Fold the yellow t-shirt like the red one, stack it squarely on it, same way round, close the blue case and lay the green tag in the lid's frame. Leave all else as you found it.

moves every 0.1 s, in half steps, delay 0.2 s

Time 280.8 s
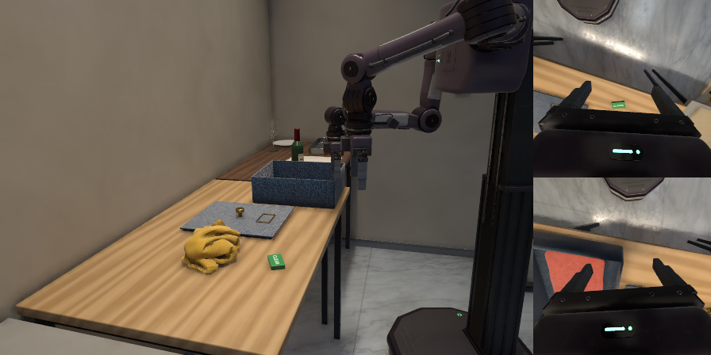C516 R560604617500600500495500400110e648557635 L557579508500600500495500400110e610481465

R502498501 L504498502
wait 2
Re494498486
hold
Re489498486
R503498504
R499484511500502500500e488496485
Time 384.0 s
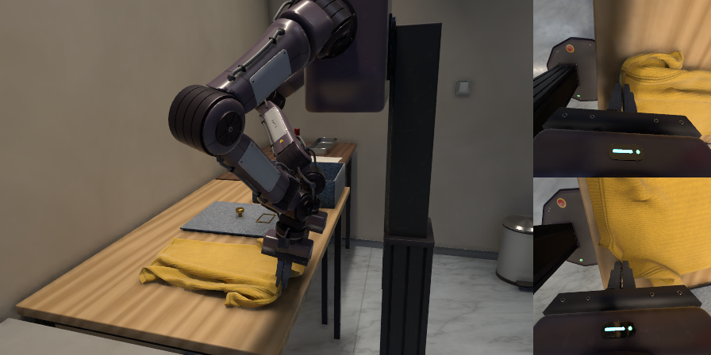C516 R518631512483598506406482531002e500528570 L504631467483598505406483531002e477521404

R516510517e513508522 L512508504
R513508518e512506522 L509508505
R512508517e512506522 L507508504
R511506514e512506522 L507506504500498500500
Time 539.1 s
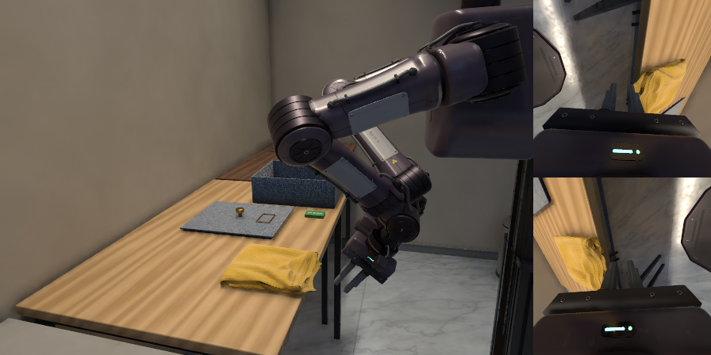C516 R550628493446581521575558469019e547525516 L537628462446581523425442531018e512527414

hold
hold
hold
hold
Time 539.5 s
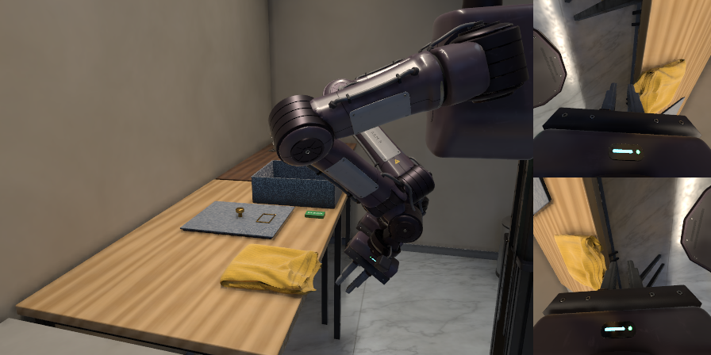C516 R552628491445581521575559470019e547526515 L539628460446581524425441531018e512527414

R493492505498498499492 L495492506499498497492
R484486510499498497500e492480547 L488486510
R478484516498498495492e495476567 L481484511497498496492
R477484520498498495500e493468566 L479484514498498495500
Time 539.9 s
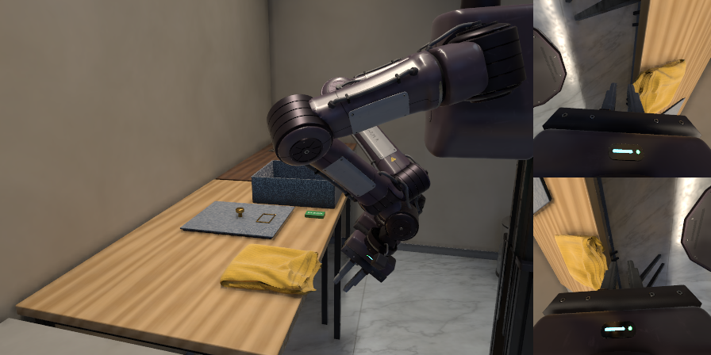C516 R549626493446582520576558470019e546524519 L537627462447582523424442530018e512526412

R473484518498496495500 L477482515498496495500
R471484517496496494496 L476482517498496495496
R470484519496496494500e506458559 L474484516496496494500
R469486518496496494496e510468573 L471484517496496494496
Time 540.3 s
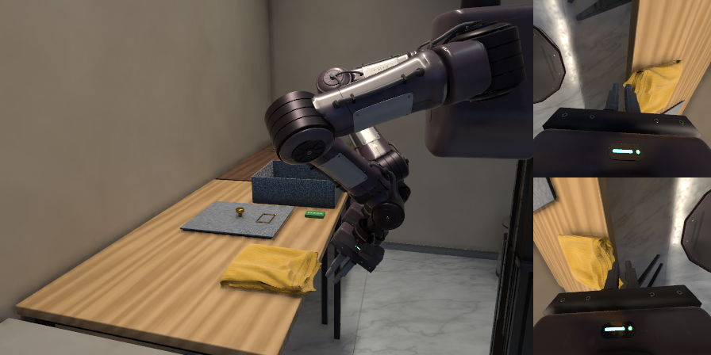C516 R543623497449584518579554471011e546516531 L531623465450584520421446529010e512525406

R468488520497496492500e518476572 L470488519497496492500
R465490520497496492497e519480568 L468490520497496492497
R463494519496496494500e524488564 L465494520496496494500
R461498520496496494500e527494558 L465496520496498494500
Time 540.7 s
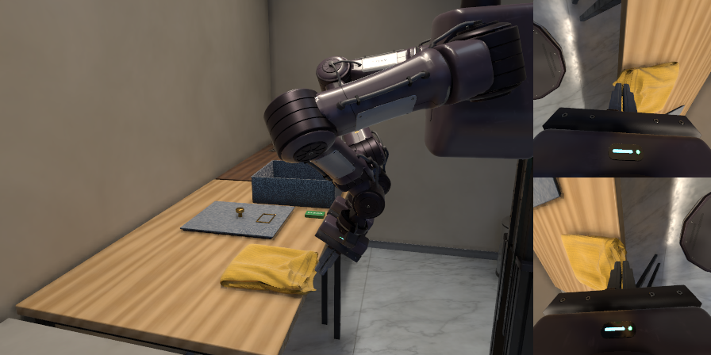C516 R535621501454588515583548472000e549510546 L524621469455588517417452528002e512523404

R456500520497498492500e525500548 L461500523497500492500
R454500519496500491500e525504544 L457500523499500493500
R454502519496500491500 L453500521497500492500
R456502520497500492500 L455502522498500490500
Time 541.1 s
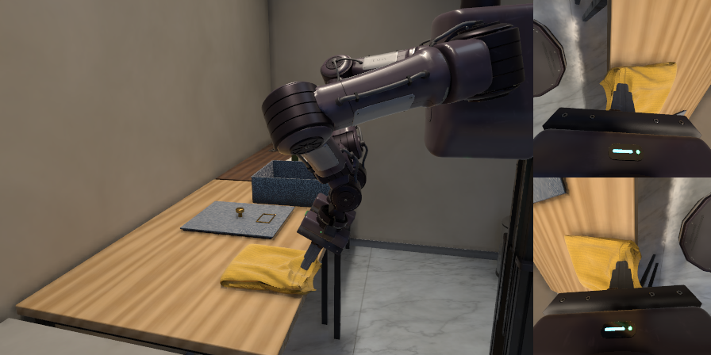C516 R525621505459591512586542472000e554510557 L515621473460590515414457528000e511520404

R461502519496500494500 L461502520497500492500
R468504515496500494500 L465504516497500492500
R474504511498500495500 L476504512499500493500
R483504507498500495500 L483504507500500496500
